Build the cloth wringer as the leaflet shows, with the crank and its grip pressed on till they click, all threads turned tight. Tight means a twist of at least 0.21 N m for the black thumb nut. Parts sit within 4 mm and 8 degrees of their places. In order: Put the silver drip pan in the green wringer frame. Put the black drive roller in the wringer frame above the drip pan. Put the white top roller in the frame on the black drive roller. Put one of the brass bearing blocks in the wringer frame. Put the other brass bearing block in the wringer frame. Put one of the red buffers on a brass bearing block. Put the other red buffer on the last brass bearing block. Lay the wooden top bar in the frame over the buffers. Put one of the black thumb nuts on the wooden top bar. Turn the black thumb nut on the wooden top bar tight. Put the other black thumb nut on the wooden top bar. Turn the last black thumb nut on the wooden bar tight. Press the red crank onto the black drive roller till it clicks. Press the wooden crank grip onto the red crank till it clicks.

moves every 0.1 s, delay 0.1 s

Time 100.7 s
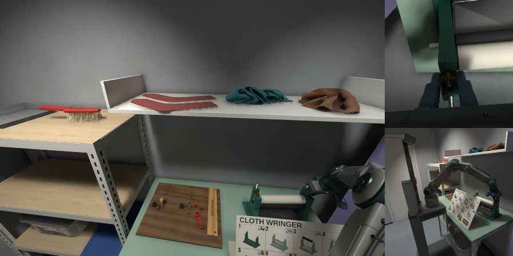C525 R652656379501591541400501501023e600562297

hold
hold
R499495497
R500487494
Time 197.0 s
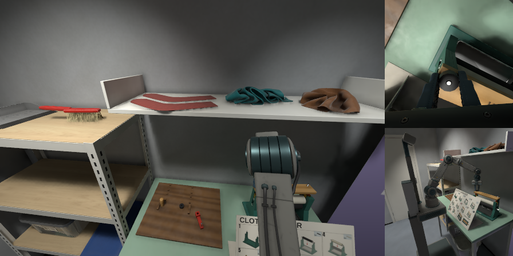C525 R585647385500600500585500553027e545551317

hold
hold
hold
hold
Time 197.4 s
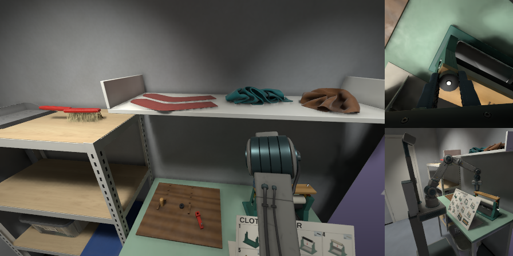C525 R585647385500600500585500553027e545551317

hold
hold
hold
hold
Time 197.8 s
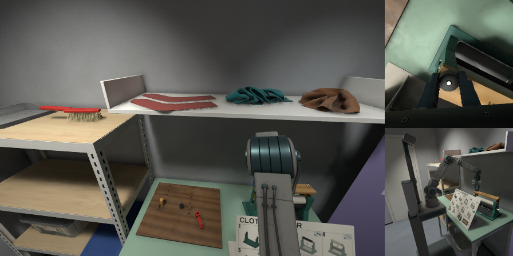C525 R585647385500600500585500553027e545551317

hold
hold
hold
hold
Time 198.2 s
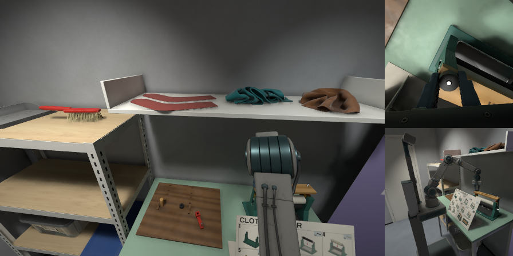C525 R585647385500600500585500553027e545551317

hold
hold
hold
hold
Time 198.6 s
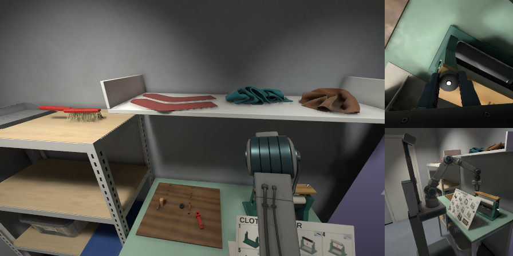C525 R585647385500600500585500553027e545551317

hold
hold
hold
hold
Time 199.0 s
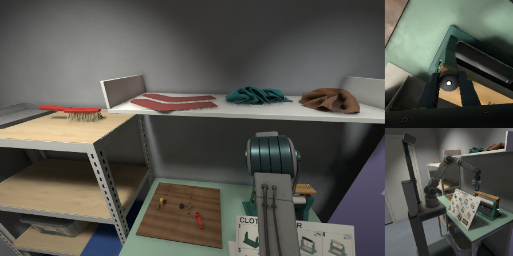C525 R585647385500600500585500553027e545551317

hold
hold
hold
hold
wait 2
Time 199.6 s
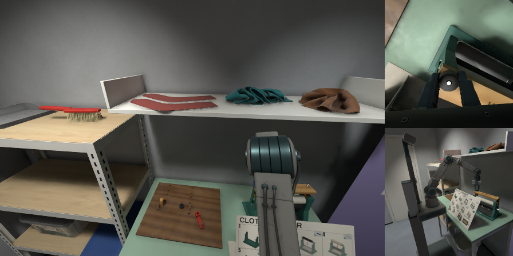C525 R585647385500600500585500553027e545551317

hold
hold
hold
hold
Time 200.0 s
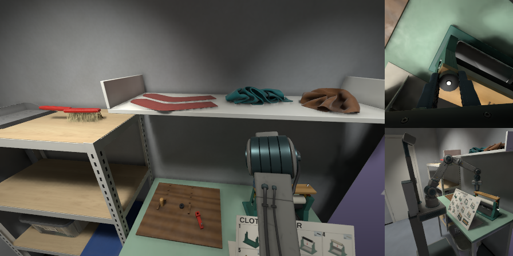C525 R585647385500600500585500553027e545551317

hold
hold
hold
R499499500500500501515
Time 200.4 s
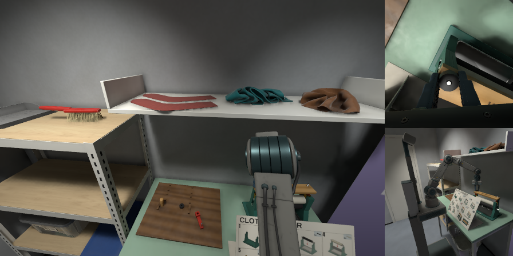C525 R585647385500600500585500553027e545551317

hold
hold
hold
hold
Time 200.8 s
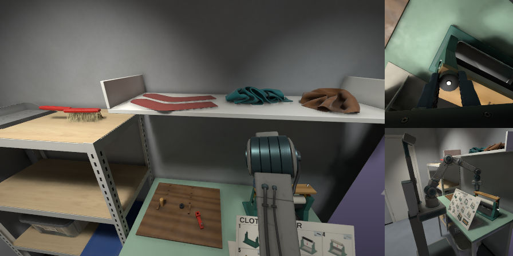C525 R585647385500600500585500553027e545551317

hold
R500500499
hold
R501499500
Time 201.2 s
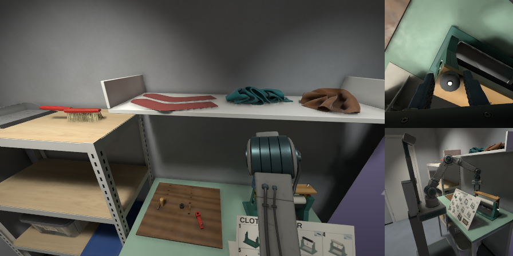C525 R585647385500600500585500553042e546551317

R500493500
R500486500
R497485500
R492488501501498499500
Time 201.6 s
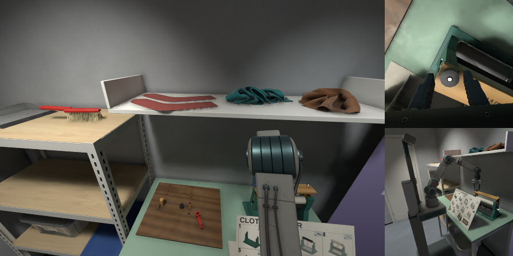C525 R585643385499600500585500553042e545550315

R479494505503493498500
R466498508506487498500
R454500512511479497500
R447501514515471495500
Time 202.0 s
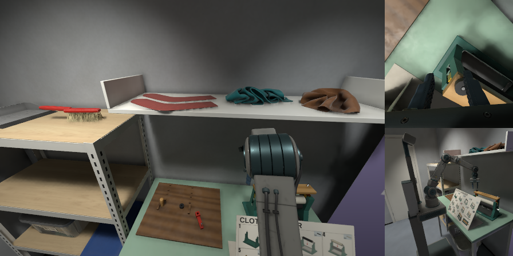C525 R572641388502600510573492568042e540546310

R445501514516466493500
R446502513516464492500
R449503513514463491500
R450503511512463491500
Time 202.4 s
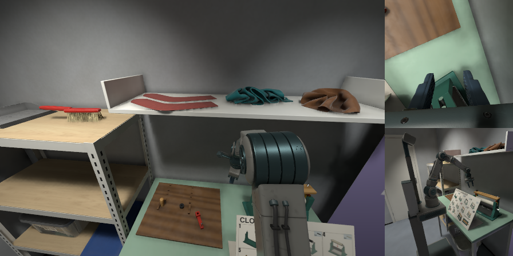C525 R549642394502594533528467590042e536541302

R451505510508462490500
R452507508504462489500
R453510506502462488500
R454513505502462488500
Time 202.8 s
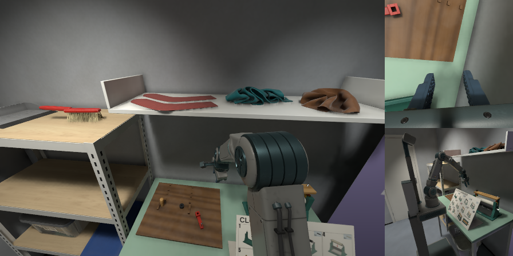C525 R528645398497591540470460587042e533542303

R456519502500461488500
R458525498497462487500
R461531495493463487500
R462534493489463488500
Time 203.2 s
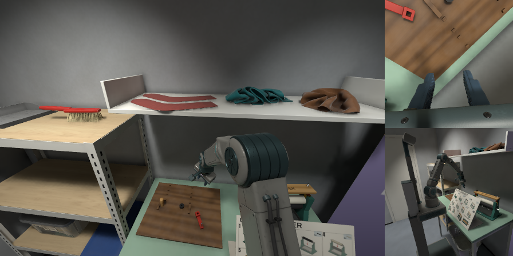C525 R510655397493594533422474557042e530547311

R463537492486463489500
R461538492485465490500
R460538492486469492500
R462536493487474494500
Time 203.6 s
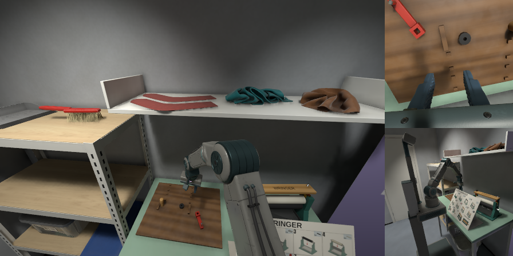C525 R494671394497599510401495513042e524561325

R471530495491482496500
R480522497495490498500
R490517498498496499500
R496515500
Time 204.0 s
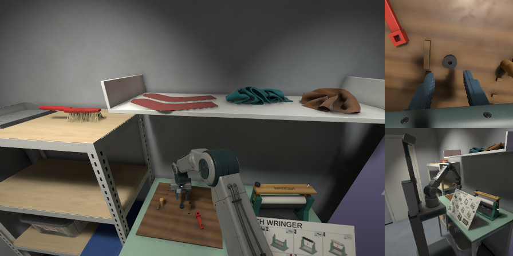C525 R484682393500600500400500495042e518571332

R500510501
hold
hold
hold
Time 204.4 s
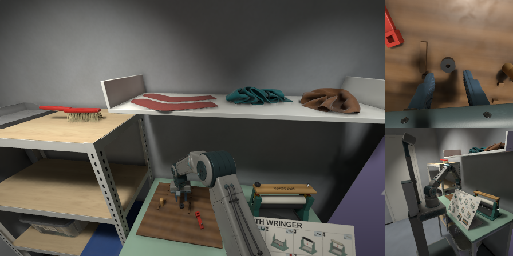C525 R484684393500600500400500495042e518573333

R501509500500499500500e503505504
R501519500500498500500
R501525499500498500500
R500526500
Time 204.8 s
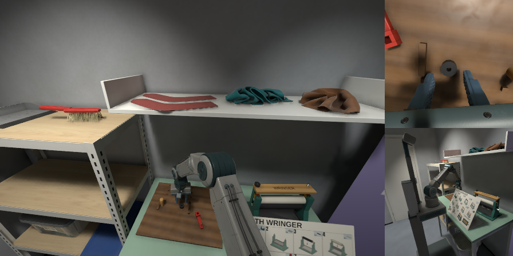C525 R484691393500600500400500493042e518576335

R500523499500499500500
R501518500
R501510500
hold
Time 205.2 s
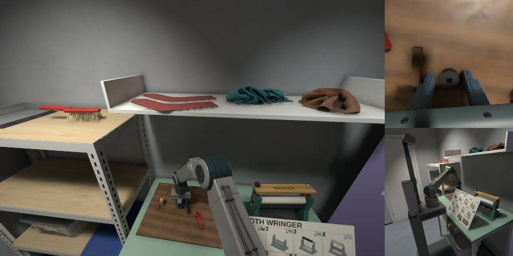C525 R485699393500600500400500492042e517581338

hold
R500499500500500500460
R500499500500500500460
R500500500500500500460
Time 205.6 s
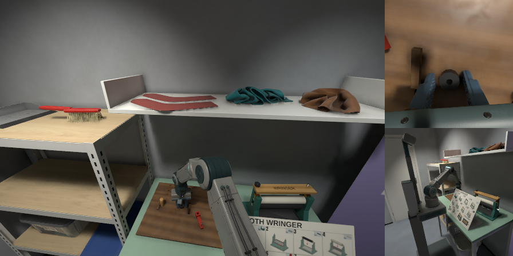C525 R485699393500600500400500492027e517581338

R500500500
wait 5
R500491500
R501483500
R506481500501499501500
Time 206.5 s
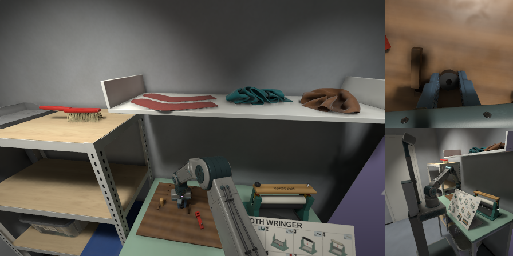C525 R484696393500600500400500492027e517579336

R514484500501497501500
R528482503503494501500
R541479504505491501500
R553475505508487501500
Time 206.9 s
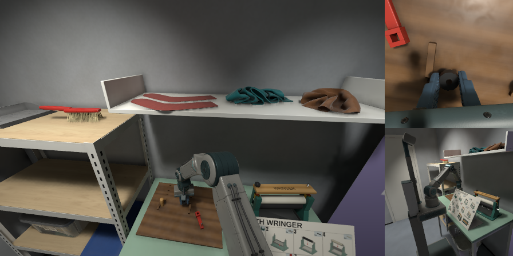C525 R493689394499600504401499485027e526571333

R559473507511483500500
R561472507513479498500
R562472507514477496500
R562472507514476493500
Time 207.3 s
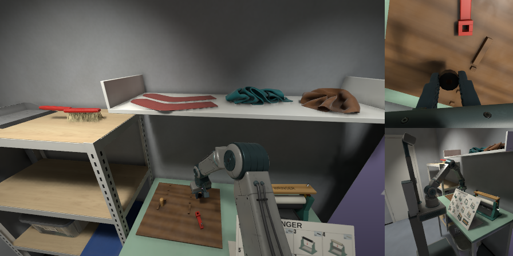C525 R518677396497598520409506460027e543558324

R563472508514474490500
R563472507512473487500
R563472506509472485500
R563473506505472484500
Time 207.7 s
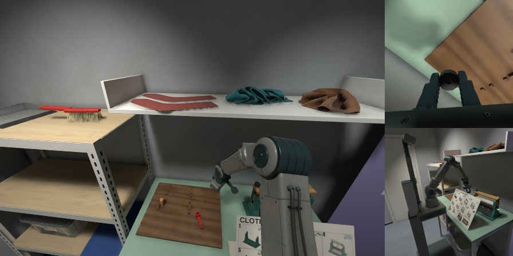C525 R544665399501593538433529431027e557550314

R564473506501472482500
R564473505499471482500
R563473504497471482500
R564476500495471483500e541507483
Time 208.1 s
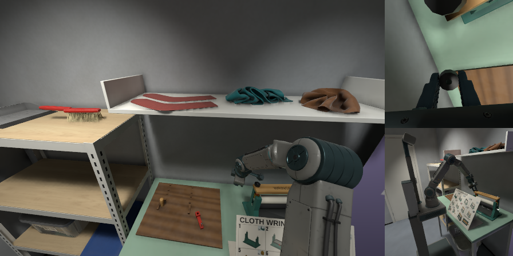C525 R571654401508591541477541412027e573550306

R564480496492472485500
R565483490488472488500
R564485485485472490500
R564486482484473493500
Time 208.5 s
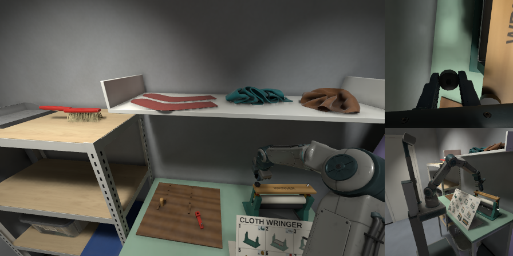C525 R598645398512594531523528407027e590555300

R563486481484475497500
R563486482485477500500
R562486482486478502500
R560487483488481503500
